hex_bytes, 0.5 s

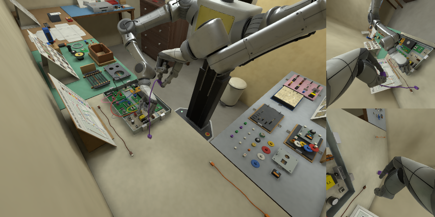R -60 608 501, -40 72 -57, 82 0 -58, 21, tips 14 25 134, 16 76 136, 7 47 80, -11 44 71. L 21 352 459, -35 91 -24, 57 0 -82, 6, tips 16 -34 134, 18 -65 136, 7 -48 67, -11 -47 60. Base. Camera 760, 5 74 67, 100 -7 0

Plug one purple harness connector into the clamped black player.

800800800800800800CCA800800800800800800800800800800800800800800800800800800FFF800800800800800800800800800800800800800800800
